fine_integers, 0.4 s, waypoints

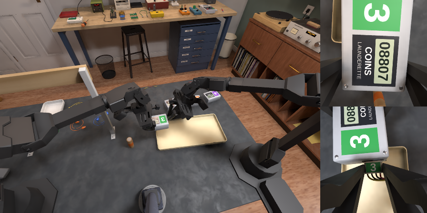R 283 -127 143, -3 48 -88, 100 -2 -5, 22. L 270 -38 134, -4 -23 -97, -100 0 5, 60. Camera -84 -14 664, 64 -11 -76, -18 -98 0
28318,-12685,14278,-19534,-19014,-4490,2157,27003,-3767,13435,20859,-20740,1925,6038

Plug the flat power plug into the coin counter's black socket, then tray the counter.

28292,-12717,14290,-19558,-18850,-4555,3657,27058,-3722,13395,20801,-20694,1940,5075
